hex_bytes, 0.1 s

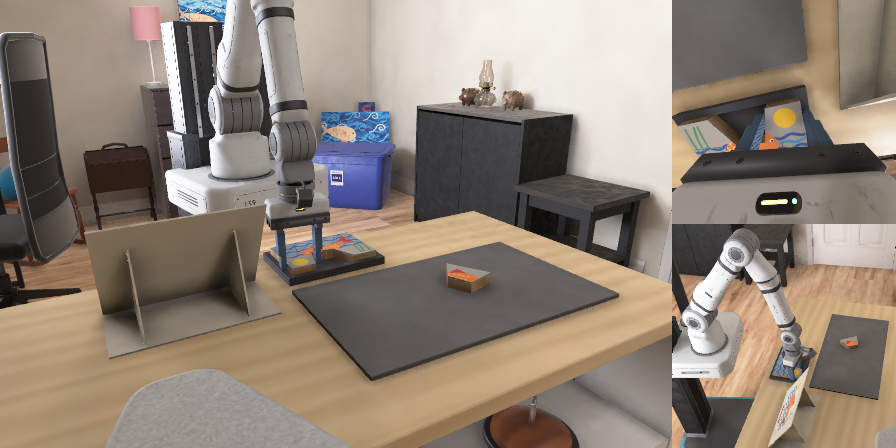R -77 368 865, 1 100 0, -94 1 -33, 56. Base. Camera 1179, -1 33 95, 100 3 0

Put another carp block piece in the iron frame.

800800800800800800884800800800
